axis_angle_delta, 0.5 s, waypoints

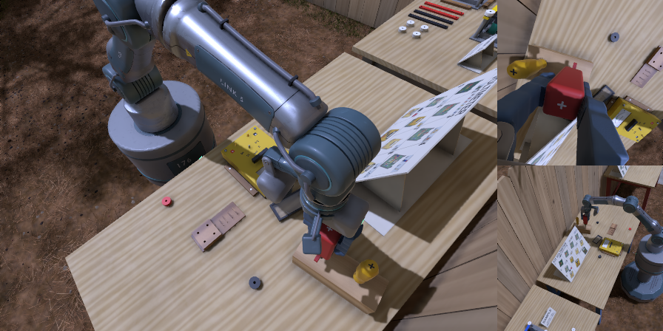R 702 70 198, 3 -1 -100, -97 -24 -2, 41. Base. Camera 791 -85 697, -49 25 -84, 62 78 -13

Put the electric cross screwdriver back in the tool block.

position: 0.0 0.0 -1.6; rotation: 0.06 1.00 -0.03 0.5; gripper: 2.7
base: 0.0 0.0 0.0
